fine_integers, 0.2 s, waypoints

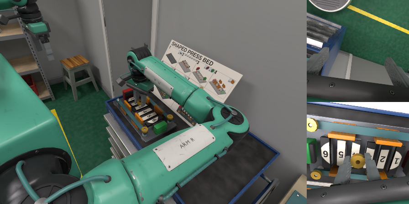R 507 38 101, 0 -1 -100, -12 99 -1, 26. L 297 380 275, 0 0 -100, 0 100 0, 110. Base. Camera 108 -388 593, 58 50 -64, 69 -73 5
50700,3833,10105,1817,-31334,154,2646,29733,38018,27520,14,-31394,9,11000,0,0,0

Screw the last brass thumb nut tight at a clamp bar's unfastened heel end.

49978,9181,10109,7750,-30361,5,1676,29741,38012,27523,14,-31407,9,11000,2,-1,-4
